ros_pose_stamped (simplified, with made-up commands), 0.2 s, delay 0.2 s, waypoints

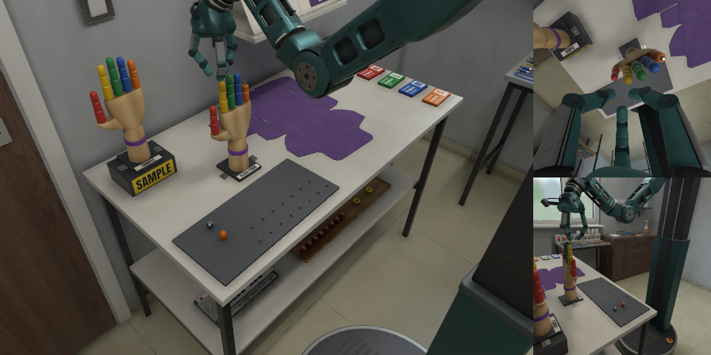R 603 39 333, 0 0 -100, -79 -61 0, 24, tips 0 -20 152, 17 10 152, -17 10 152. Base. Camera -147 542 790, 57 -49 -66, -66 -75 -1
pose: {position: {x: 0.6031, y: 0.0389, z: 0.3331}, orientation: {x: -0.897, y: 0.441, z: -0.002, w: 0.001}}
gripper: {position: 0.0236}
thumb: {thumb_x: 0.0000, thumb_y: -0.0202, thumb_z: 0.1519}
index: {index_x: 0.0174, index_y: 0.0100, index_z: 0.1523}
middle: {middle_x: -0.0174, middle_y: 0.0100, middle_z: 0.1522}
base: {forward: 0.0000, left: 0.0000, turn_left: 0.000}

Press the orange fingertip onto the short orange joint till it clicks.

pose: {position: {x: 0.5462, y: 0.0964, z: 0.2626}, orientation: {x: -0.906, y: 0.423, z: -0.001, w: 0.000}}
gripper: {position: 0.0249}
thumb: {thumb_x: 0.0000, thumb_y: -0.0205, thumb_z: 0.1520}
index: {index_x: 0.0173, index_y: 0.0099, index_z: 0.1524}
middle: {middle_x: -0.0177, middle_y: 0.0100, middle_z: 0.1524}
